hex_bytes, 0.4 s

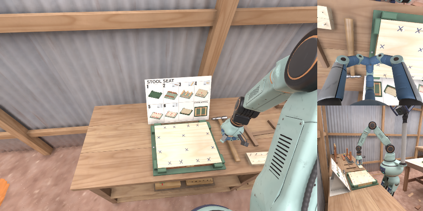R 351 661 357, 0 100 -1, -94 1 34, 0, tips 0 -6 132, 6 2 132, -6 3 132. Base. Head -5 48. Camera 1564, 0 74 67, 100 0 0

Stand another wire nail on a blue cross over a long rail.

776BD98008057F81B8E2880080080080080080080080D800800800800800800
